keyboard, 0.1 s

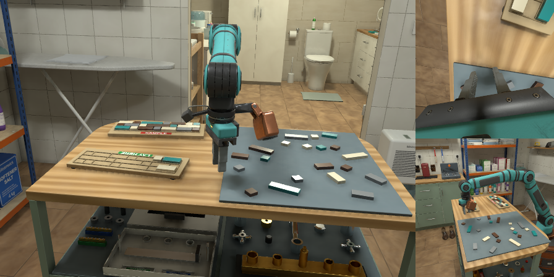R 39 426 899, 0 100 1, -29 -1 96, 36. Camera 492, 1 37 93, 100 -2 0

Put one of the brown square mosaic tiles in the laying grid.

> d17 f3 s12 q3
